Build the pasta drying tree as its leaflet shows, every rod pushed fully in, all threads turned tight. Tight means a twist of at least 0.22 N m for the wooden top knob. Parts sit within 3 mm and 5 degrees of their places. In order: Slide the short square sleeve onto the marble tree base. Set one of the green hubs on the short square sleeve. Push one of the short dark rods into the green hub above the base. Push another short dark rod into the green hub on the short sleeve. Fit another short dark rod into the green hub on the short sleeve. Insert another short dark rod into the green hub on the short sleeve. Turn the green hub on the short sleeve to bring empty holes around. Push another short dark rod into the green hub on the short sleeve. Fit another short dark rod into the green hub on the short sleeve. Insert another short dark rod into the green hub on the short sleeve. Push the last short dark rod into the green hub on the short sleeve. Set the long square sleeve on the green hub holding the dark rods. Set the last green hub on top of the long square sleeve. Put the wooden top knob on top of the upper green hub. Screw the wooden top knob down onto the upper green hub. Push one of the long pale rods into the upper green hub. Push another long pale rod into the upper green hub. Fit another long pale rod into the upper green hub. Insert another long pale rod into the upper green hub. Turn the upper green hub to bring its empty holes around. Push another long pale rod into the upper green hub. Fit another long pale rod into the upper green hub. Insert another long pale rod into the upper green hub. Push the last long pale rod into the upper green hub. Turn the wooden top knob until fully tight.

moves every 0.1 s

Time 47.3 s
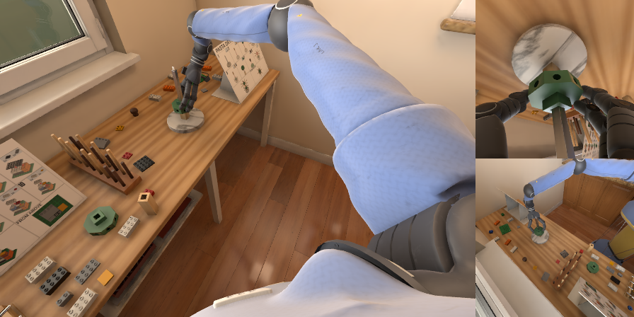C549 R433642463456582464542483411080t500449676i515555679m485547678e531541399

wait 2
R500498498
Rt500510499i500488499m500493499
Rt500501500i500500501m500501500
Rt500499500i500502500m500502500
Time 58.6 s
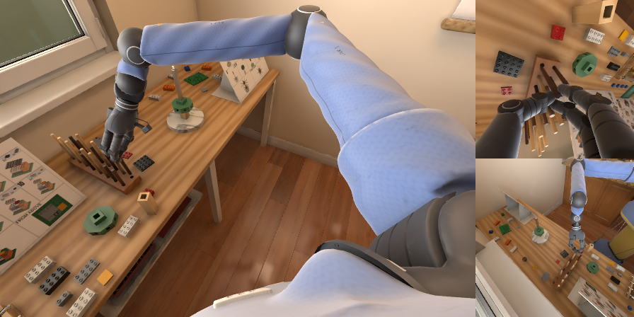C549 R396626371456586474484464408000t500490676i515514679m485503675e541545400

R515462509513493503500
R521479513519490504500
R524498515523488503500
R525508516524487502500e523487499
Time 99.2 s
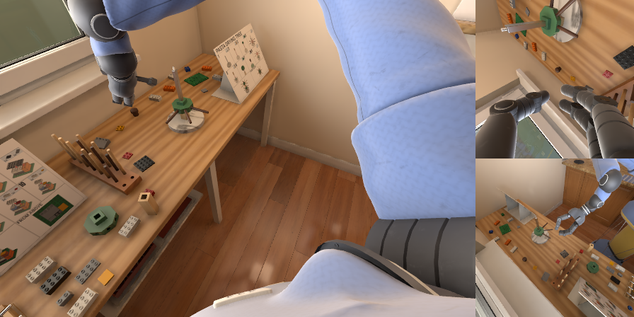C549 R405587408458566562481560423018t500479676i515520678m485519678e535495389

R478455477477500516500
R477467477475500516500
R476482476473500515500
R476497476472500513500e519533512
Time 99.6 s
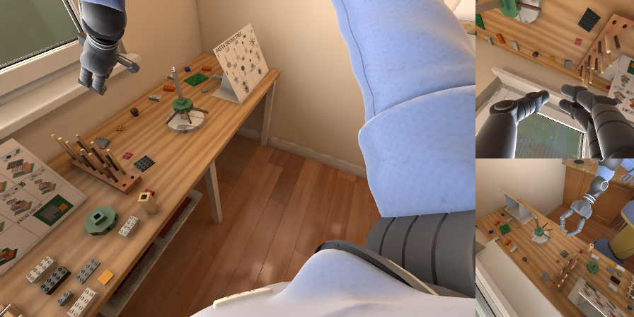C549 R395576397443574536470522407018t500479676i515520678m485519678e546500392

R476512476472501512500e511540513
R476525475472501511500e508551515
R477538476471501509500e504560515
R479547477472501507500e501564513
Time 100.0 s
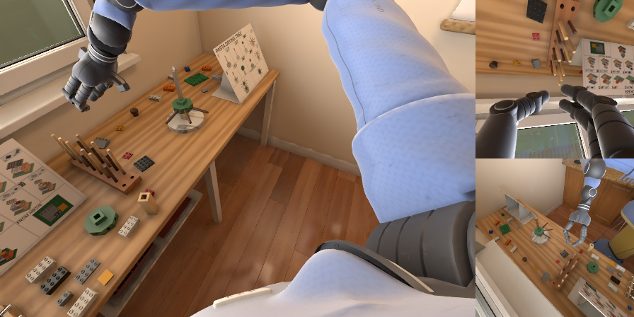C549 R385588386433574506468479408018t500479676i515520678m485519678e548518397

R481550480476501505500e500564511
R484549483480500504500e497557507
R489544488487500503500
R495538494493500502500
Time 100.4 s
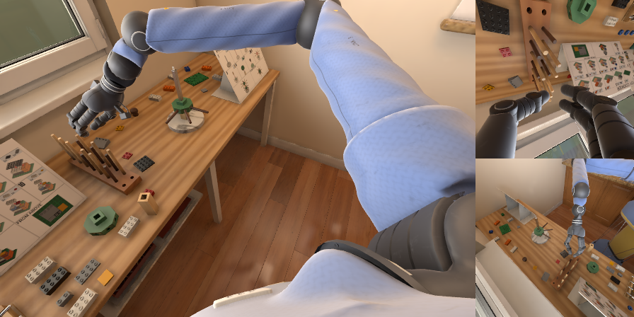C549 R379608380430571489469455416018t500479676i515520678m485519678e546540400

R498528497496500501500
R499520498
R499512498
R499506499
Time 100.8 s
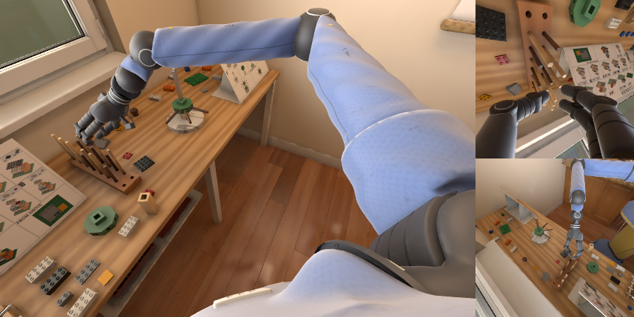C549 R379617380430570487469453417018t500479676i515520678m485519678e546548400

hold
hold
hold
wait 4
R500506498
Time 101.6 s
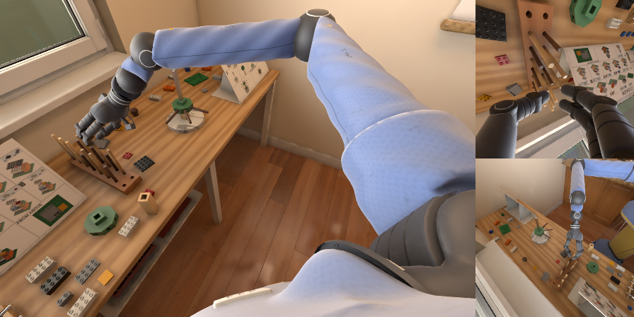C549 R379617380430570487469453417018t500479676i515520678m485519678e546548400

R500515499e500508500
R499523499
R499527499
R500529499
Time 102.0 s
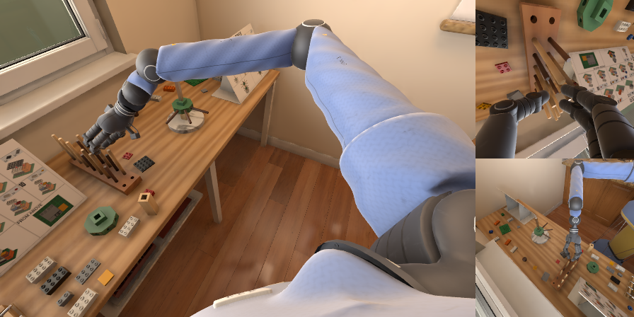C549 R379629380430570487469453417018t500479676i515520678m485519678e546554400

R500526499
R500521498
R500516498e498510499
R500509499e500503500
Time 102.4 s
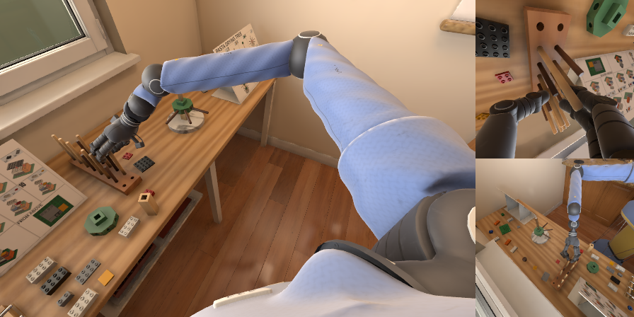C549 R379637380430570487469453417018t500479676i515520678m485519678e546560400

R500504499e500502500
R500501499e501503500
R499498500e501501500
Re501501500
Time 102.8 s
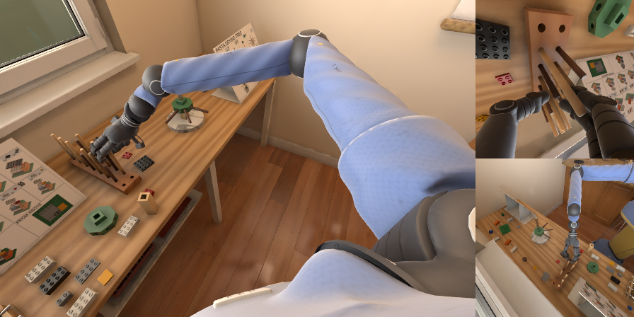C549 R379638380430570487469453417018t500479676i515520678m485519678e546560400

hold
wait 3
Rt500504500i500495500m500495500
hold
Rt500504501i500494500m500494500
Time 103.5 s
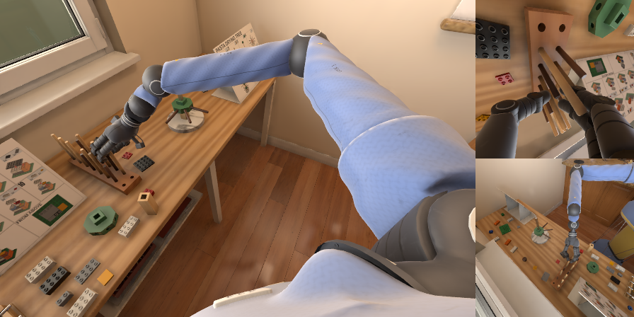C549 R379638380430570487469453417012t500482676i515517678m485516678e546559400

Rt500504501i500494500m500494500
Rt500505500i500494500m500494500
Rt500506500i500494500m500494500
Rt500504498i500497498m500498499
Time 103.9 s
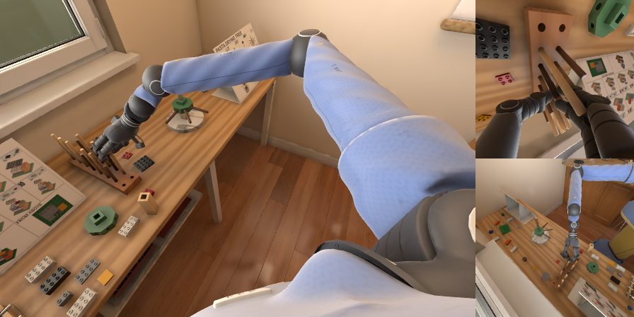C549 R379638380430570487469453417003t500485677i515513679m485510678e546559400

Rt500509496i500492496m500495497
Rt500514493i500488494m500492495
Rt500514493i500486494m500492496
Rt500513494i500485494m500493497
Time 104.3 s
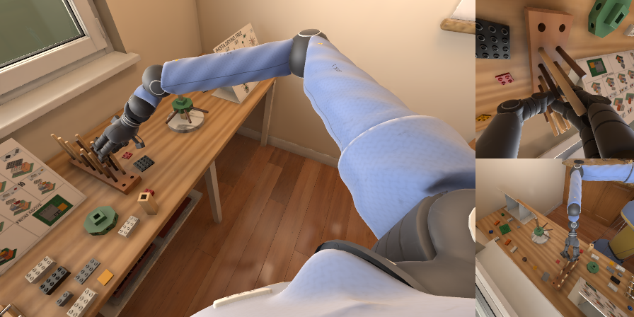C549 R379638380430570487469453417000t500489675i515513679m485503675e546559400

Rm500496499
Ri500484493
hold
hold
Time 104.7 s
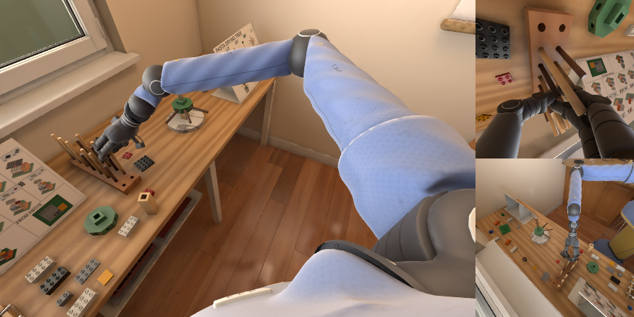C549 R379638380430570487469453417000t500489675i515513679m485502675e546559400

hold
R500491499
R500481499
R500469499
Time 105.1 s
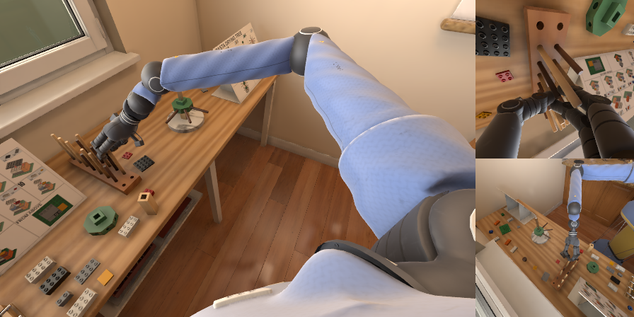C549 R379634380430570487469453417000t500489675i515513679m485502675e546557400

R501462500499501500500
R510457508495505499500
R519457518491510498500
R529471529486516498500
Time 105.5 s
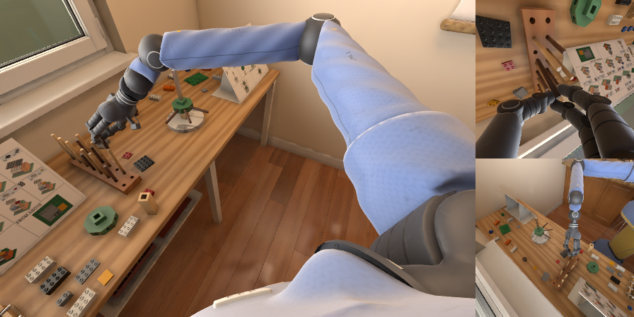C549 R384617384429570488462448424000t500489675i515513679m485502675e552550400

R535486534482519498500e539501498
R538495538481521498500t500511496i500483493e541507496
R538497538481521498500e539512495
R538500537480521499500e539512494
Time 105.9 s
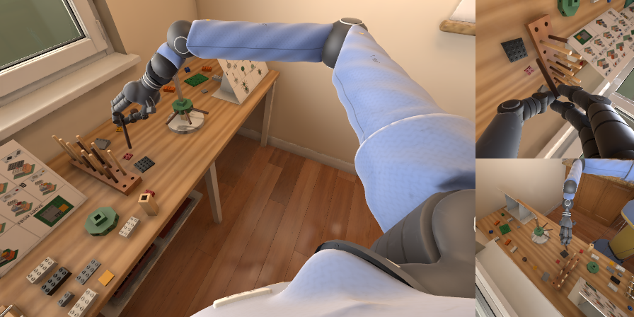C549 R398614398428569490443434451000t500489676i515513679m485502675e569553399

R538502537480521499500
R538500538481520499500
R538503537481520499500
R538506538480521499500e530512491
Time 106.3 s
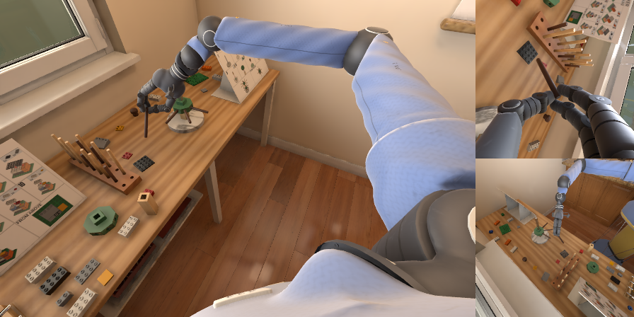C549 R415614416426567492433426493000t500489676i515513679m485502675e585558395

R538507537480520499500e529509490
R538506537480520499500e525511491
R538508537480520499500e524512490
R538510538480520500500e521513491
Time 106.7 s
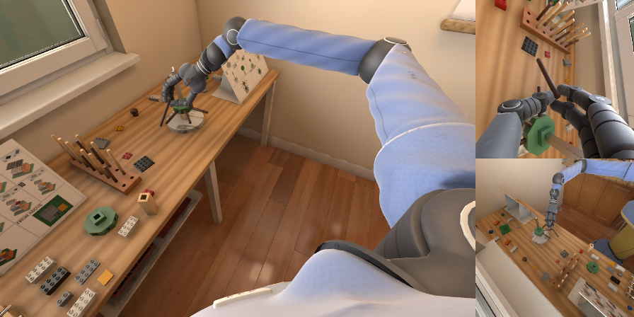C549 R434618435425566495439433542000t500489676i515513679m485502675e596562391

R538510537480520500500e520510491
R538512537480520500500
R538512537480520500500
R538514537480520501500
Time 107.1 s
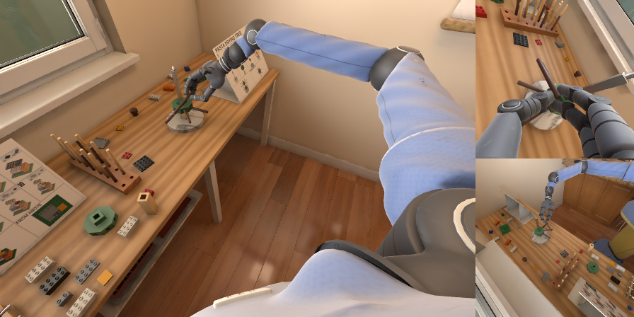C549 R449622450423564497454449573000t500489676i515513679m485502675e604566387

R537515537480520501500e509511494
R538517537480519501500e506510495
R537517537480519501500e503511496
R536520535480519501500t500511495i500482492e500513498
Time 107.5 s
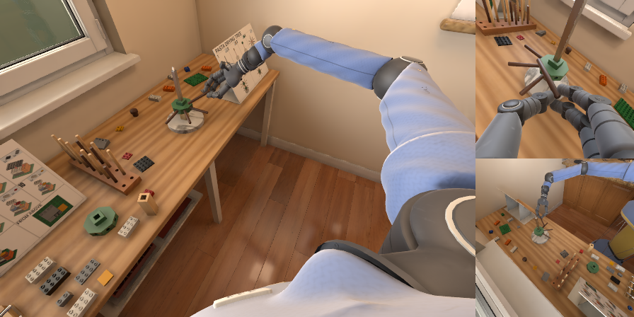C549 R468632469422562500484479596000t500489676i515513679m485502675e607571385

R531519531482517501500e496512500
R517521521486513501500
R503523511490510501500
R494520502495506500500
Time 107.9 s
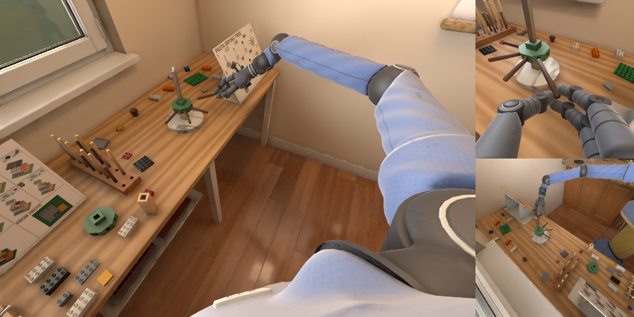C549 R477642479421561502504502600000t500489676i515513679m485502675e605577385

R490513497
R491506495
R495503496
R498500498
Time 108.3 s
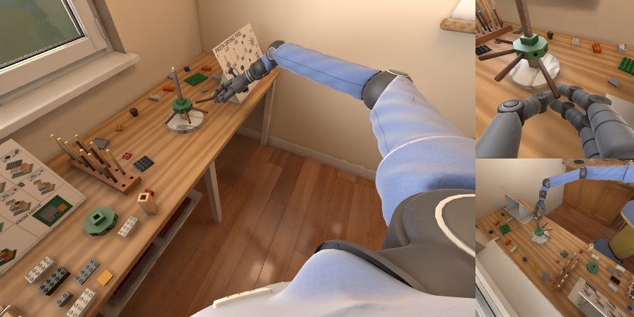C549 R474646478421561503506503600000t500489676i515513679m485502675e604580385

hold
R499498498
hold
hold
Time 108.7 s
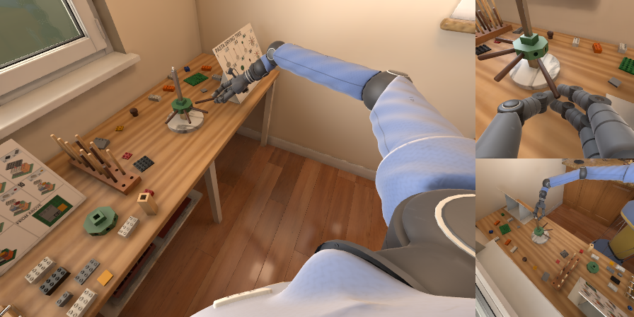C549 R474647478421561503506503600000t500489676i515513679m485502675e604580385

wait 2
R498497498
R496496498
R495496497500499500500
R495496497
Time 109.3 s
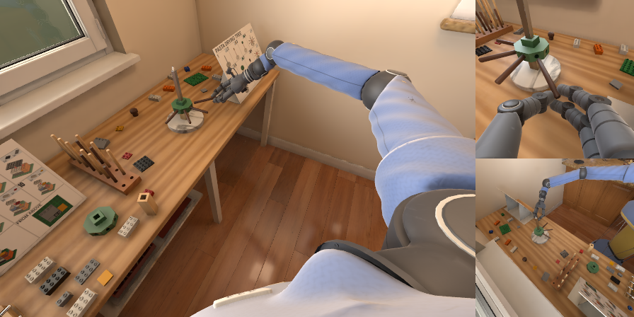C549 R472646478421561503505503600000t500489676i515513678m485502675e603580385

R495497497
R495497496
R495498496500500501500t500510495i500482491
R496498497
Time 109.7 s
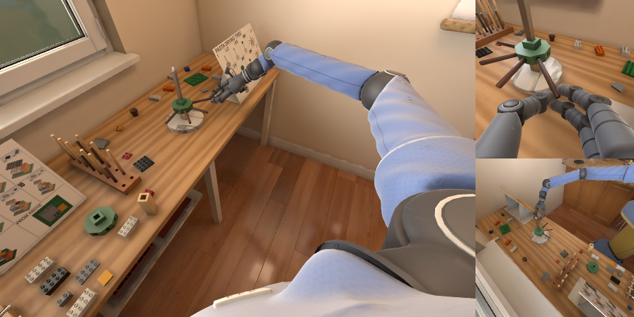C549 R470645477421561502505503600000t500489676i515513678m485502675e603580385

hold
R498498498
R497498498
R497498498
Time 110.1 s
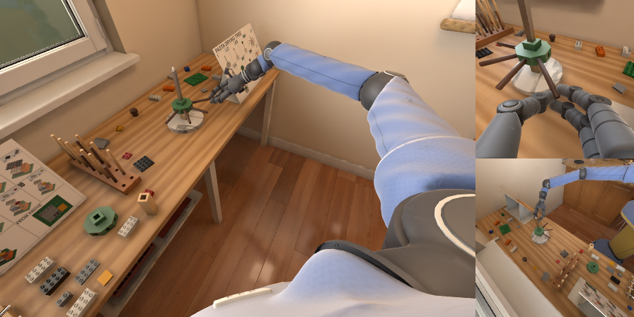C549 R469645476420560502505503600000t500488676i515512678m485501675e602580385

R497498498
R497498497
R497498497
R496498497
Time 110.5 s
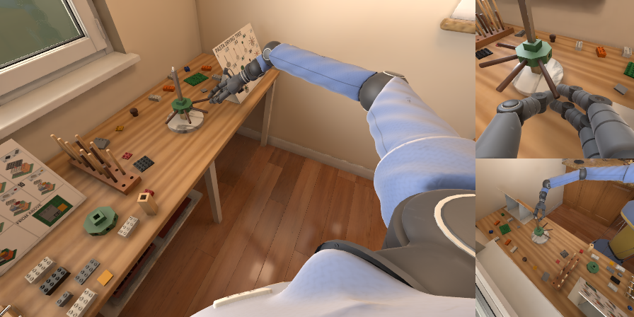C549 R468645476420560502505503600000t500488676i515512678m485501675e602581385

R495498497
R495498497
R495498497
R495498497
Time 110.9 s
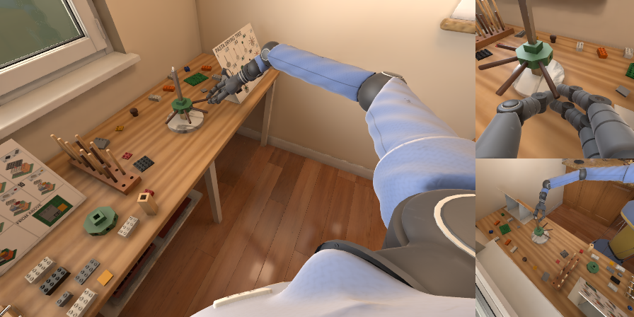C549 R466645475420560502505503600000t500488676i515512678m485501675e601581385

R495498496
R495498496e495498504
R495499496
R495498497500500500500
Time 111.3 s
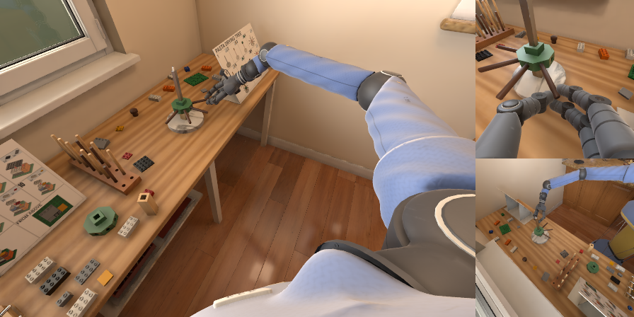C549 R464646474420561502505503600000t500488676i515512678m485501675e601581386

R496498497
R497498498
hold
hold
R500498499
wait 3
R499498498
hold
Rt500506498i500489496m500499499
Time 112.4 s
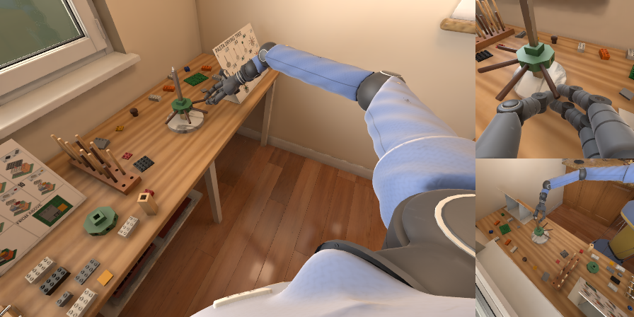C549 R464645474420561502505503600000t500488676i515512678m485501675e600581386

Rt500501500i500498500m500499500
Rt500499500i500501500m500501500
Rt500497499i500502499m500503500
Rt500496500i500503499m500504500
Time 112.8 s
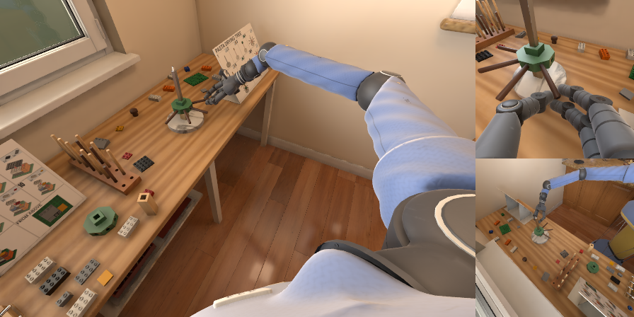C549 R463645474420560502505503600000t500486676i515515678m485502675e600581386

Rt500493500i500505499m500510501
Rt500493500i500506500m500513502
Rt500496500i500503500m500512502
Rm500508502
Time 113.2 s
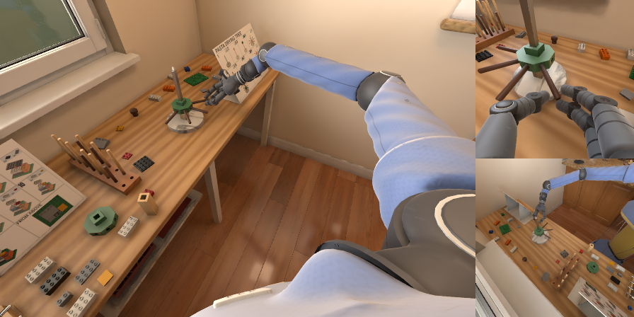C549 R463645474420561502505503600014t500480676i515520678m485512676e600581386

Rt500500501m500505502
R501497500
R504493501
R509488503
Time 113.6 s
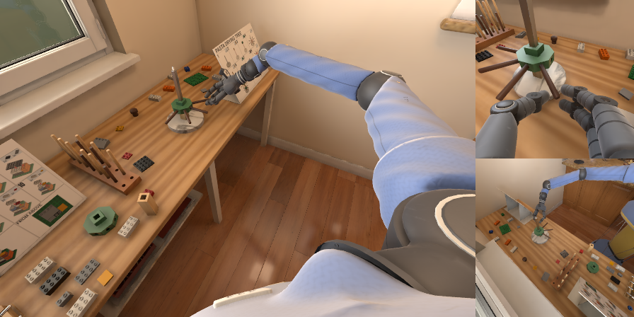C549 R464645474420561502505503600018t500479677i515520678m485519678e601580386

R513483505
R516480507
R518479507
R515482505
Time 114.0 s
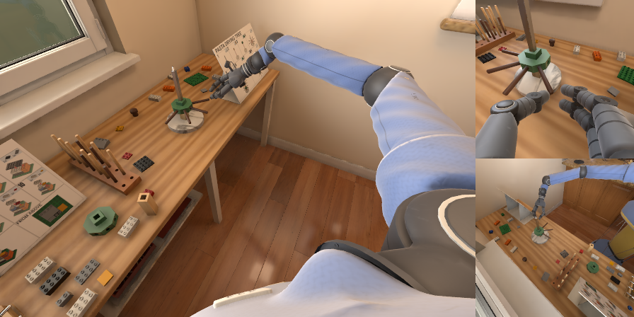C549 R471637477420560502505503600018t500479677i515520678m485519678e604576385

R507489502
hold
hold
hold
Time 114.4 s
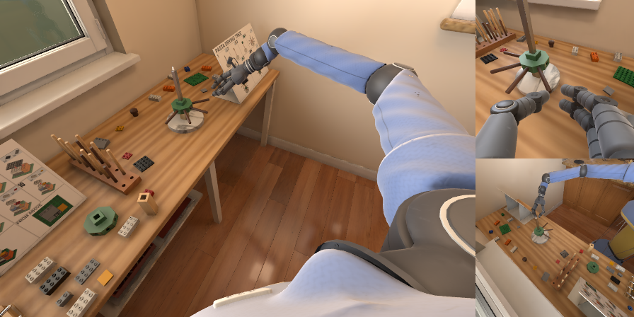C549 R473635478420561502505503600018t500479677i515520678m485519678e604575386

R505492499t500493500i500506501m500507500
R510486497t500485500i500514501m500515500
R512484485t500478500i500522500m500523500
R511485471t500475500i500525500m500526500e525496489
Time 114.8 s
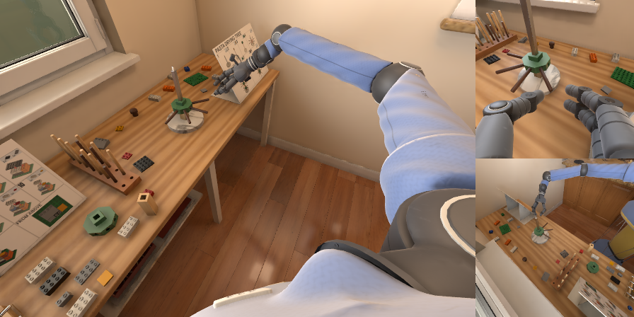C549 R477631476420560502505503600044t500466677i515532679m485532678e609574383

R508487460t500473500i500528500m500528500
R506489456t500475500i500526500m500525500
R504492459t500483499
R503492465i500509499m500509499
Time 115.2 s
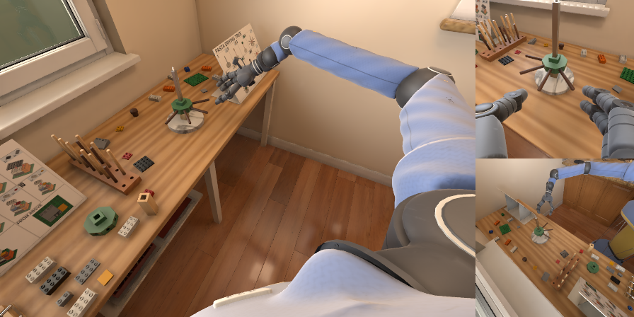C549 R479627461421561503506503600100t500438677i515560679m485560679e623574376

R502494474
R502496482e509497495
R501497490
hold
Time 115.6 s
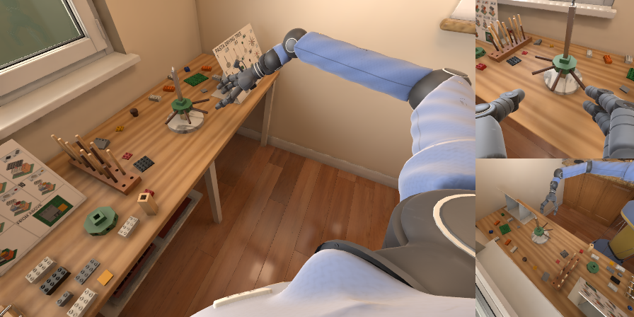C549 R480625450421561503505503600110t500433676i515566678m485566678e628573373

hold
hold
B503502500
B513509500
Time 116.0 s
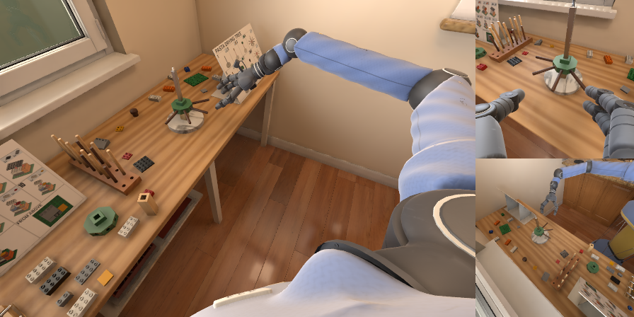C549 R480625450420560502505503600110t500433676i515566678m485566678e627573373

R498499499 B525517500
B531522500
B530522500
B523516500
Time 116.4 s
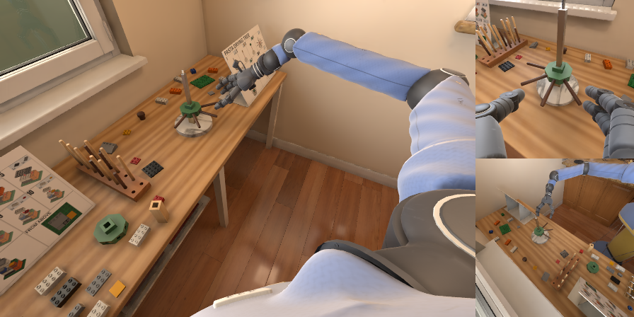C549 R480626450421561502505503600110t500433676i515566678m485566678e628573373

B511507500
hold
hold
hold
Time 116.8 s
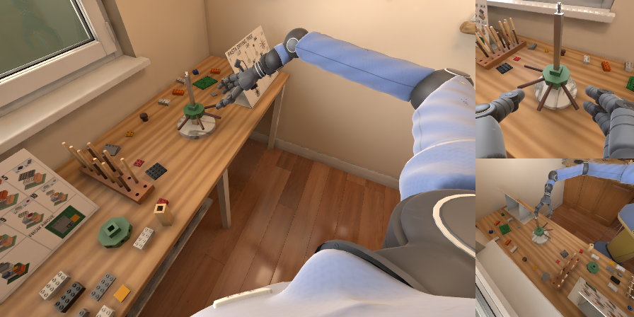C549 R481624450420560502505503600110t500433676i515566678m485566678e628573373

hold
hold
hold
hold
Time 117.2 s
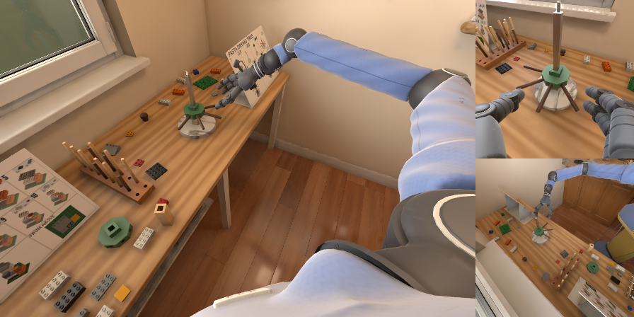C549 R480625450420561502505503600110t500433676i515566678m485566678e628573373

R500490498
R498480498501500499500
R494469495504499496500
R489462490508497491500
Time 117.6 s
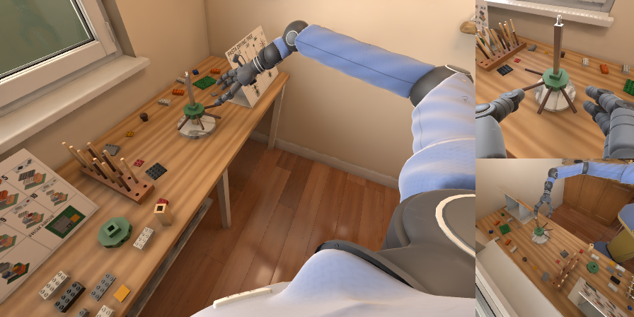C549 R480620450421561503505502600110t500433676i515566678m485566678e627570374

R483459485511496485500
R478458481514494481500
R475460482515492478500
R473464483516491476500
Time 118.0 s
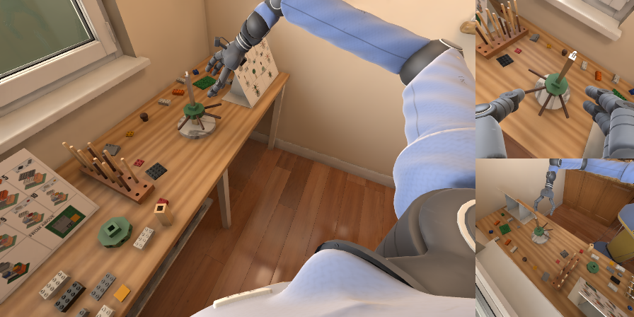C549 R471601443439578511494481598110t500433676i515566678m485566678e615557383

R473471486514491476500
R474476488512491476500
R477482491510491478500e440451519
R480489493508493481500e453444510
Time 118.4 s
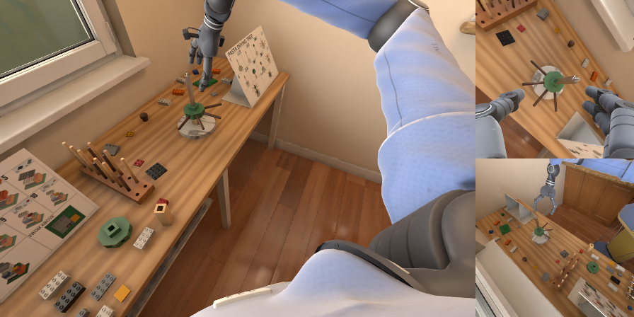C549 R461592439465591520472469591110t500433676i515566678m485566678e590538393

R484493495507494484500e458443504
R484495495506494484500e455446501
R481497496505493482500e446444498
R478500497505492480500e435443494
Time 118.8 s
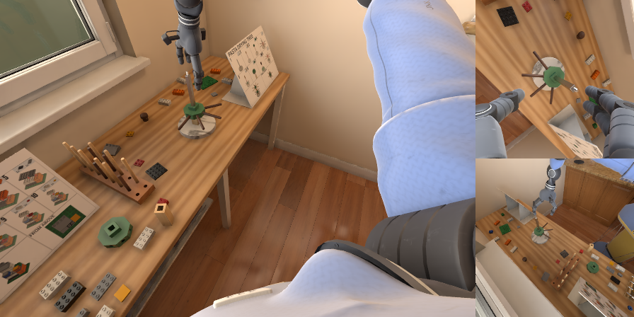C549 R454591437486595526456470584110t500433676i515566678m485566678e570513394

R477503498505491480500e430448490
R479507499504492481500e429458488
R480509501503492481500e427467486
R482517504502492481500e424481486
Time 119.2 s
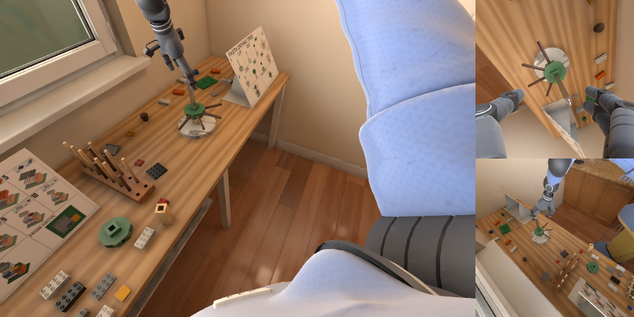C549 R447594438507595530440480577110t500433676i515566678m485566678e539492388

R483531507501493480500e422498487
R487541510501493482500e425507487
R494546512501495488500e442507488
R503545512501497493500e460505489
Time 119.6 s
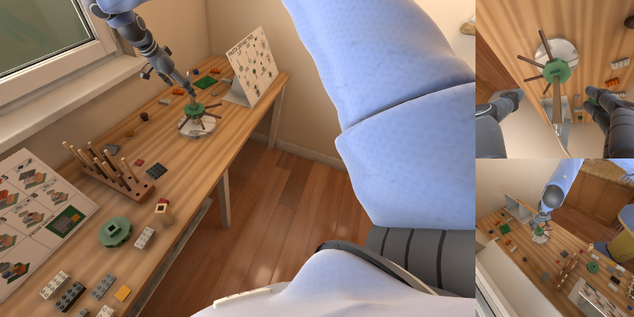C549 R442611443531589533428499569110t500433676i515566678m485566678e510492382

R509540511e477508496
R509533508e493515504
R507524506
R505518503
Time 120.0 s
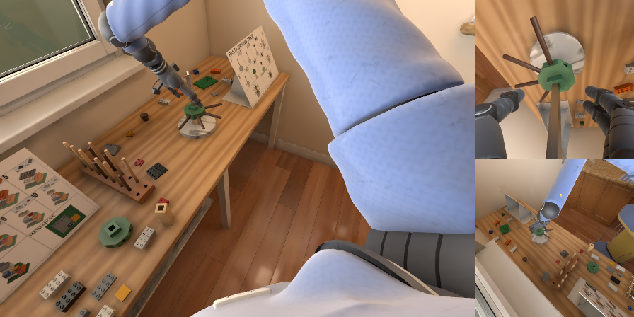C549 R445626447533588534427500569110t500433676i515566678m485566678e504495382

R502510502
R501504500
hold
hold
